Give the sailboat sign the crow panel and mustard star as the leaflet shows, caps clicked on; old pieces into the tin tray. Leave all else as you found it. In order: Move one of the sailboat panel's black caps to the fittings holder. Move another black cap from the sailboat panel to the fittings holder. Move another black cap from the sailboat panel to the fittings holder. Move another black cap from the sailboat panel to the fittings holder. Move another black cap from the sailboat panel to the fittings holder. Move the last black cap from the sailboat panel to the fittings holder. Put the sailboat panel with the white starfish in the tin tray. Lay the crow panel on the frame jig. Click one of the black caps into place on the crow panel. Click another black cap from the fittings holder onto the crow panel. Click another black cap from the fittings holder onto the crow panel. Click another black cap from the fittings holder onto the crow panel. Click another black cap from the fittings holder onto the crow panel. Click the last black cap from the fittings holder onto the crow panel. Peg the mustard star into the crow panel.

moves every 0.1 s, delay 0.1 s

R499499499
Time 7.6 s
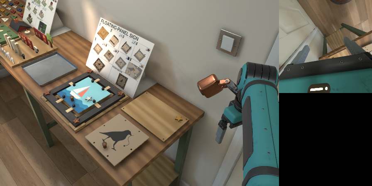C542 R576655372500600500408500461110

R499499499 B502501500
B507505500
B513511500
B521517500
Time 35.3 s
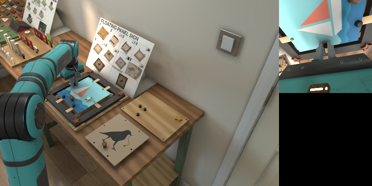C542 R413701491492599508428500430013

R500488499
R502481497
R508476494
R522475487
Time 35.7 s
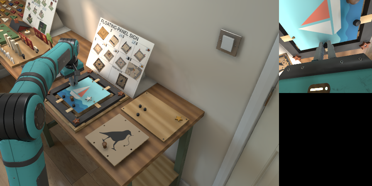C542 R414698491492599508428500430013

R538476479500500499500
R553482471499500499500
R562488466498500498500
R566495463
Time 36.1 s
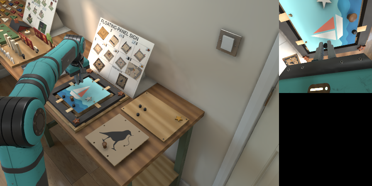C542 R425692485492599508428500430013

R568498463497500497500
R568498462
R569499462497500497500
R569498462497500497500
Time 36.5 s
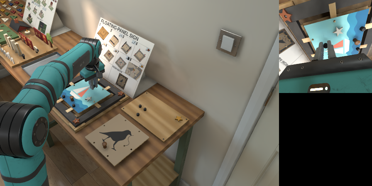C542 R445691475494600505428499430013

R569499462497500497500
R569499462498500497500
R569499462498500497500
R569501462498500497500
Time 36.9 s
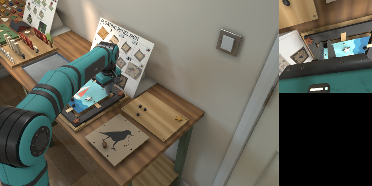C542 R466691463496600503428499430013

R567504463497500497500
R561515466498500497500
R552526471498500497500
R537533479
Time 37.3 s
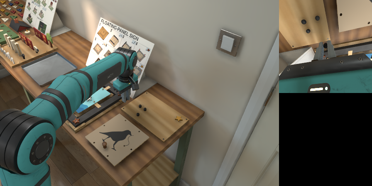C542 R485694453498600501428499430013

R522534487
R510529493
R503522497
R501514498
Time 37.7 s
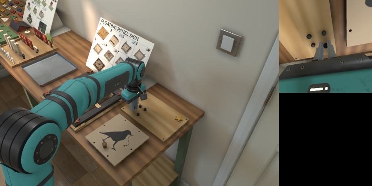C542 R493704449500600500428500430013

R500507499500500500513
R500502499
hold
hold
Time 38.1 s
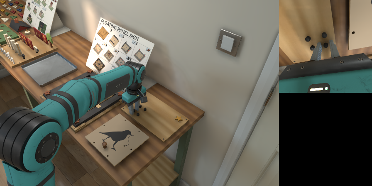C542 R493707449500600500428500430026

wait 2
R500492499
R500484499
R499477499
R495472500
R484467502
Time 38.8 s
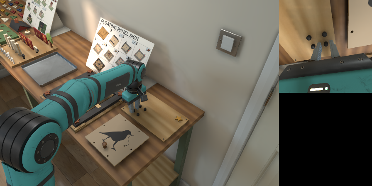C542 R493704449500600500428500430026

R470464505
R452469509
R439477512
R430488514
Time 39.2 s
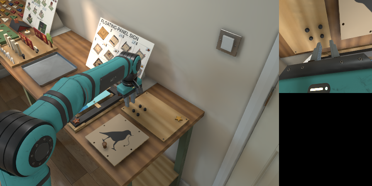C542 R486694450500600500428500430026

R427494515
R425497514
R424498514
R424499514
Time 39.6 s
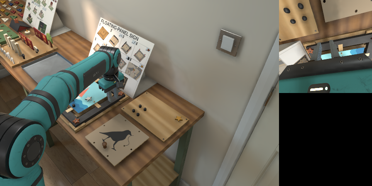C542 R465691455501600499428500430026

R424499515
R424499515
R424499515
R423499515
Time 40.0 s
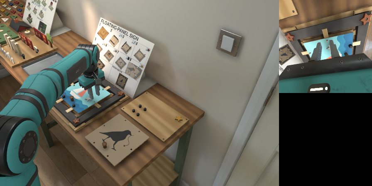C542 R443691460501600499428500430026

R424500515
R425504515
R430509514
R444515510
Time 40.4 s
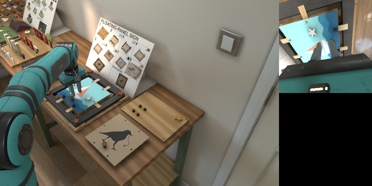C542 R420691465501600499428500430026

R461520506
R478523503
R490523501
R496516500
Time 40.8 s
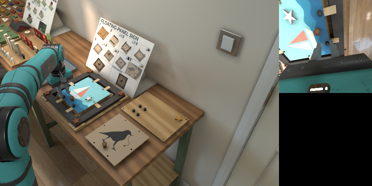C542 R406697468501600500428500430026

hold
hold
hold
hold
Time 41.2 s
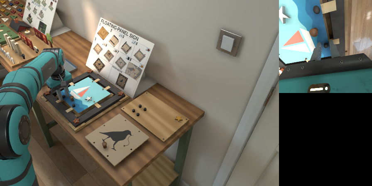C542 R405701468500600500428500430026

R499499499500500500474
hold
hold
R500499499
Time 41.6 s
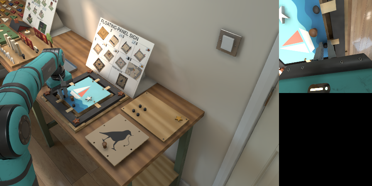C542 R405701468500600500428500430013

R500499499501500501500
R500499499505500505500
R500499499509500508500
R500499499509500508500
hold
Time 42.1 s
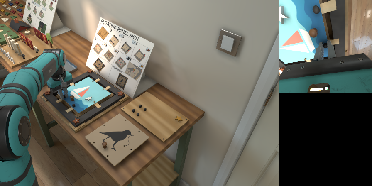C542 R405701468497600503429500430013

hold
hold
hold
R500494499
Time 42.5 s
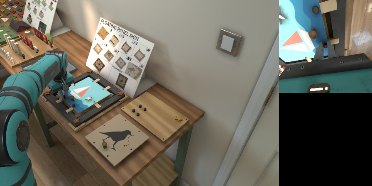C542 R405701468492599508428500430013

R500488499
R503481499
R509476498
R526475497
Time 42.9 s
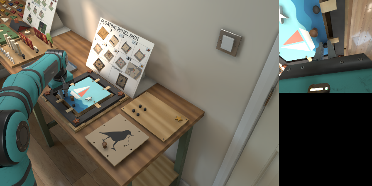C542 R405698468492599508428500430013

R544477496499500499500
R560483496
R570490495498500498500
R575495494498500497500
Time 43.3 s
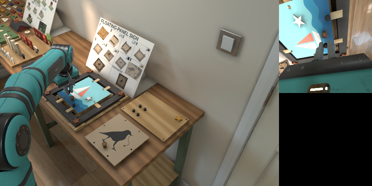C542 R415692468492599508429500430013

R577497494498500497500
R578498494497501497500
R578499494497501497500
R578499494497500497500
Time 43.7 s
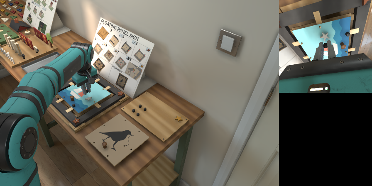C542 R438691466494600506429500430013

R578499494498500497500
R578499494498500497500
R578499494498500497500
R578500494498500497500
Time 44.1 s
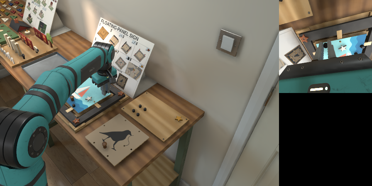C542 R461691465496600503428499430013

R577504494498500497500
R570514494498500497500
R560526495
R542534497
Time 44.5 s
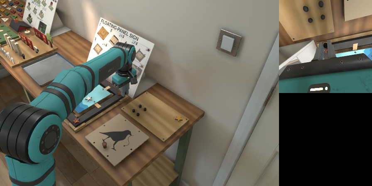C542 R484692463498600501428499430013

R526535497
R512530498
R505522498500500499500
R501513499
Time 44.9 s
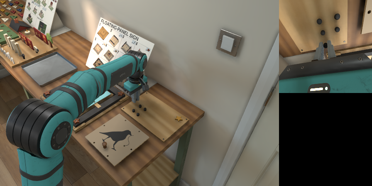C542 R495704462499600500428500430013

R500506499500500500513
hold
hold
hold
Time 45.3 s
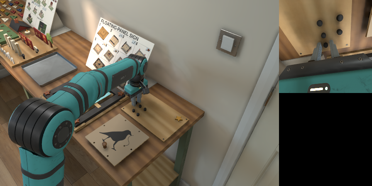C542 R495706462500600500428500430026

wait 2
R500492499
R499485499
R498478499
R495473498
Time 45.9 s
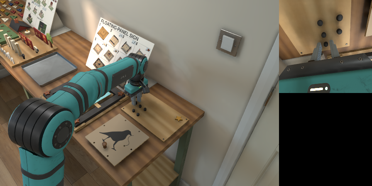C542 R495704462500600500428500430026

R485467497
R472463495
R454468493
R440477491
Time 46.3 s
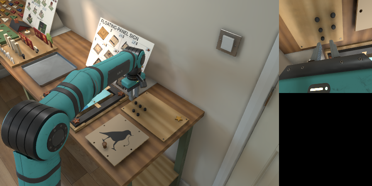C542 R491695462500600500428500430026

R431488490
R427494489500500500500
R426497489
R425498489
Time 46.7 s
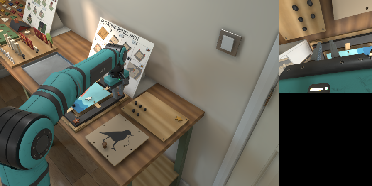C542 R471691459500600500428500430026

R425498489
R424498489
R424499489
R425499489
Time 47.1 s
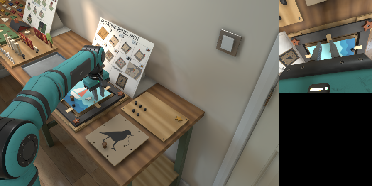C542 R449691457501600500428500430026

R427504490
R431509490
R445515492
R462520494
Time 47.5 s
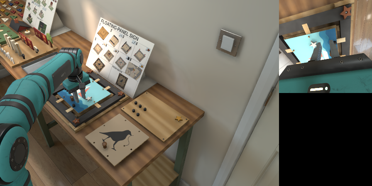C542 R427693454501600500428500430026

R479523496
R490522498
R496516499
R498509499
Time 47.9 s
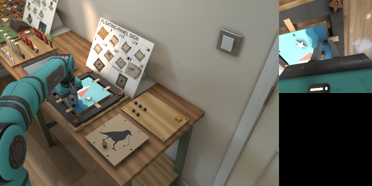C542 R420700453500600500428500430026

hold
hold
hold
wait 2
R500498499500500500474
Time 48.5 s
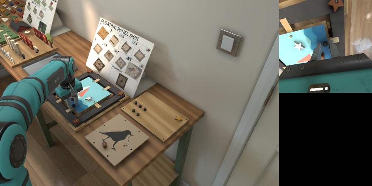C542 R420701453500600500428500430026

hold
hold
hold
R500499499498500497500
R500499499494500493500
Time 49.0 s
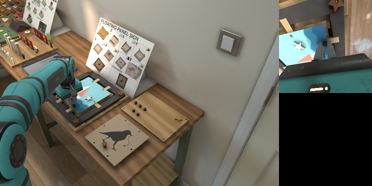C542 R420701453500600500428500430013

R500499499492500491500
R500499499493500493500
hold
hold
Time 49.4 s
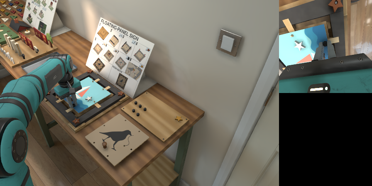C542 R420701453507599493428500430013

hold
hold
R500494499
R500488499
R503481499
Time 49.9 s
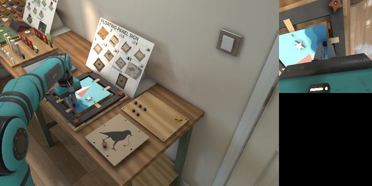C542 R420701453508599492428500430013

R509476499
R526475500
R543477500501500501500
R560483501501500502500
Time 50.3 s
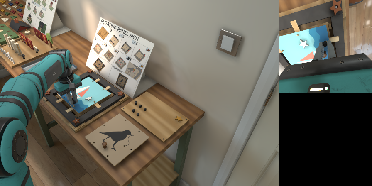C542 R422695453508599492428500430013

R570489502502500502500
R575495502503500502500
R576498502503500502500
R577499502503500502500
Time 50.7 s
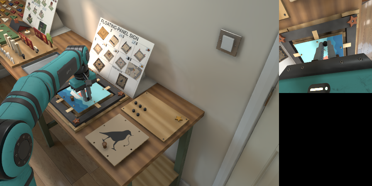C542 R441691454505600494428499430013

R577499502503500502500
R577500502503500502500
R576503502503500502500
R569514501503500502500
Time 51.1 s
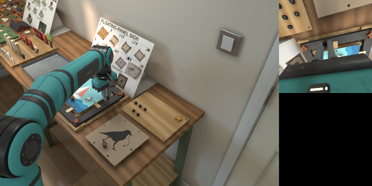C542 R464691455502600497428499430013

R560526501
R542534500
R525535500501500500500
R511530499
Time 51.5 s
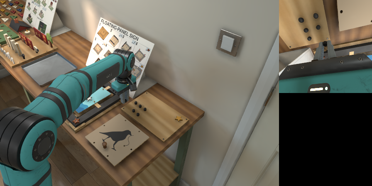C542 R483697455500600499428499430013

R504522499
R501513498
R500506499501500500513
R500502499
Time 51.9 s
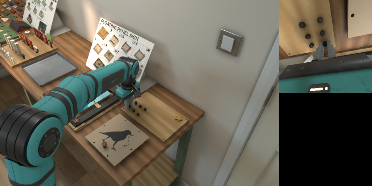C542 R486706455500600500428499430013

hold
hold
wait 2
R499492499
R499485499
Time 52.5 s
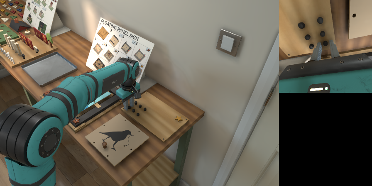C542 R486706455500600500428500430026

R498477499
R495472499
R484466501
R469463502500500500505
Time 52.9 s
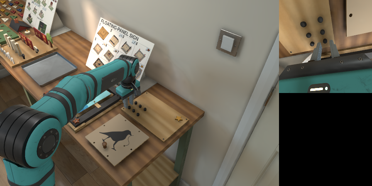C542 R486702455500600500428500430026

R451469504
R437478506500500500506
R428488507
R424494507
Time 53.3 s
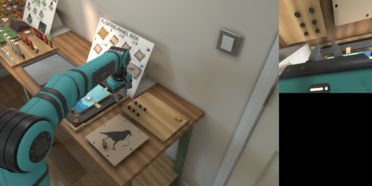C542 R474692457500600500428500430035

R422497506500500500500
R422498506
R422499507
R422499507
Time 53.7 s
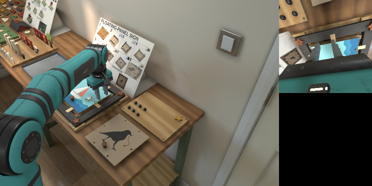C542 R452691459501600500428500430035

R422500507
R425502506
R437506505
R452510503
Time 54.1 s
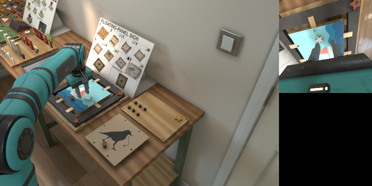C542 R429691462501600500428500430035

R471515502
R485518500
R494520500
R498519499
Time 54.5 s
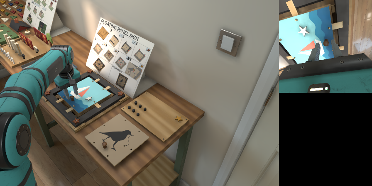C542 R417695463500600500428500430035

R499514499
hold
hold
hold
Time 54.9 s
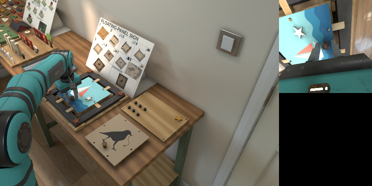C542 R417701463500600500428500430035

hold
R499499499500500500465
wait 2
R500498499
R500498499
hold
